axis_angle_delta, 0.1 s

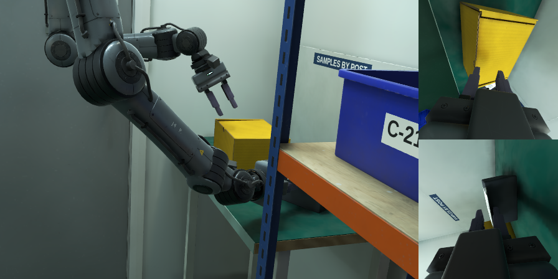R 553 -197 81, 89 44 -13, -11 -7 -99, 22. L 473 78 196, 47 -24 -85, 86 -7 50, 35. Base. Camera 23 -1136 467, 30 91 -27, 95 -30 7

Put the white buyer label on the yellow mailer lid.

right position: 0.9 0.4 -0.2; rotation: -0.50 0.86 -0.05 0.7; gripper: 0.0
left position: 4.5 1.9 1.2; rotation: 0.46 -0.55 -0.69 6.9; gripper: 1.1
base: 0.0 0.0 0.0
